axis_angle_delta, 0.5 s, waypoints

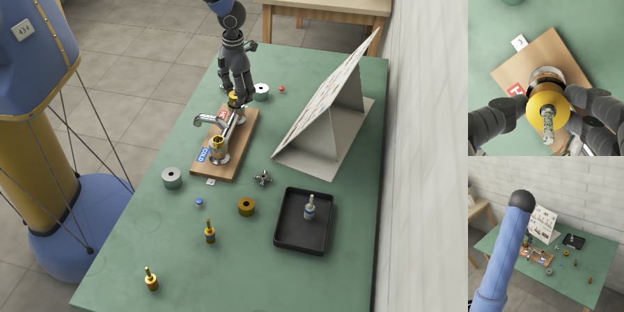R 757 7 116, 0 0 -100, 72 -70 0, 35, tips 0 -29 177, 15 29 178, -15 28 178. Base. Camera 977 -978 894, -16 68 -72, 98 20 -3

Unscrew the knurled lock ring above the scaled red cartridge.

position: 0.3 0.2 0.0; rotation: 0.01 0.00 -1.00 34.1; gripper: 4.7; thumb: 0.0 -0.6 0.0; index: 0.0 0.5 0.0; middle: 0.0 0.7 0.0
base: 0.0 0.0 0.0
